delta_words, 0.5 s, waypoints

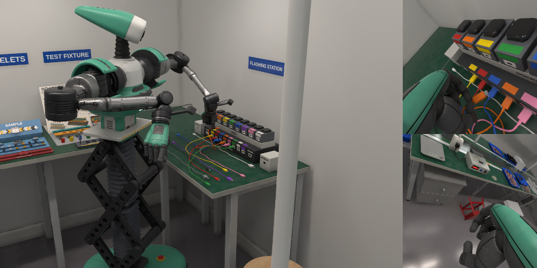R -128 512 1184, 0 100 0, -11 0 -99, 8, tips 18 30 107, 18 64 108, 6 44 74, -10 40 66, -21 39 60. L 61 652 1990, 5 100 1, 11 1 -99, 0, tips 18 -40 106, 19 -54 108, 6 -45 63, -10 -43 56, -22 -42 51. Base. Camera 763, 0 32 95, 100 0 0

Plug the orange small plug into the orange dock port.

R right 0 close 1t500500500i500500500m500500500l500500500 L left 29 up 16 away 90 ccw 22 tipright 1t503478484i505522482m500500500r500500500l500500500
